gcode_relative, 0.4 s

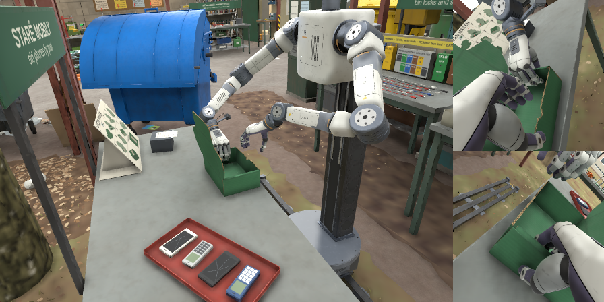R 506 -86 837, -2 13 -99, -18 97 13, 3, tips 16 40 122, 20 59 124, 4 57 123, -13 56 121, -28 59 109. L 412 52 937, 10 -11 -99, -61 78 -15, 52, tips 15 -13 124, 21 -80 126, 4 -81 126, -12 -81 122, -27 -82 109. Base. Camera 865 1117 1499, -26 -85 -45, -94 32 -6

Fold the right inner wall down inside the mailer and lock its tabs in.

T1 G91 G1 X0.0 Y0.0 Z0.0 A0.0 B0.0 C0.0 S0.0
T1 M100 (middle) 0.4 -1.1 -0.3
T2 G91 G1 X-5.3 Y-61.7 Z-6.7 A-7.0 B-6.3 C13.2 S51.7
